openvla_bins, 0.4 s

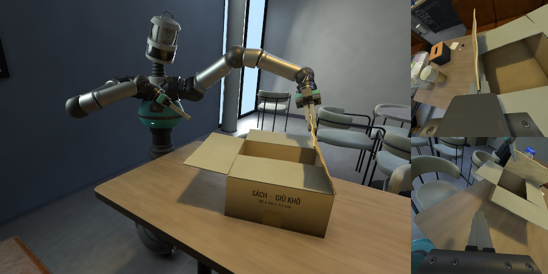R -73 -80 950, 80 59 10, 2 13 -99, 0. L 355 -33 766, -9 87 -49, -89 14 43, 4. Camera 432, 3 -94 -34

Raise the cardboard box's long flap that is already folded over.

128 128 128 129 129 128 2 98 122 125 142 92 170 0
